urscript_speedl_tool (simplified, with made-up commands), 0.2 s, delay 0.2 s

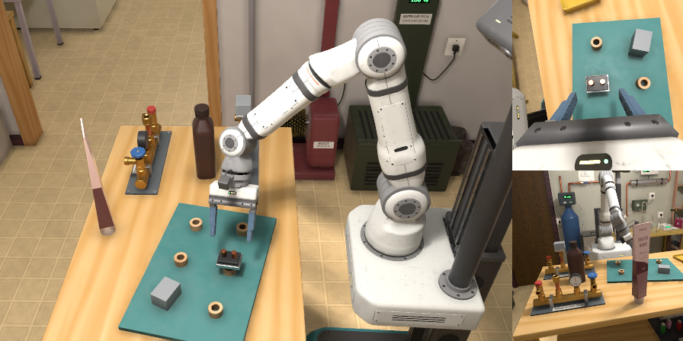R -55 923 879, -8 88 -46, -98 0 17, 78. Base. Camera 1035, 0 64 77, 100 0 0

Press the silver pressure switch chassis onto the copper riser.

speedl(in_tool([0.005, -0.004, 0.129, 0.00, 0.00, 0.00]), a=5)
rq_move(73)
set_base([0.000, 0.000, 0.00])
